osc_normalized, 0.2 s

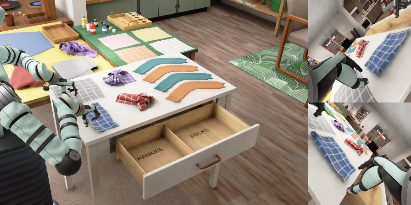R 412 -131 937, 20 5 -98, 95 23 21, 40, tips 13 5 107, 16 77 107, 4 39 86. L 406 119 938, 20 -4 -98, -96 18 -21, 12, tips 13 -22 104, 13 -57 105, 5 -36 62. Base. Camera -6 -1325 1853, 45 71 -55, 85 -52 2

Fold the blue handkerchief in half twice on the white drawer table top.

[0.000, 0.000, 0.000, 0.000, 0.000, 0.000, -0.47, -0.002, -0.022, -0.012, -0.004, 0.021, -0.010, 0.004, 0.002, -0.050, 0.000, 0.000, 0.000, 0.000, 0.000, 0.000, 0.70, 0.000, 0.000, 0.000, 0.000, 0.000, 0.000, 0.000, 0.000, 0.000, 0.000, 0.000, 0.000]
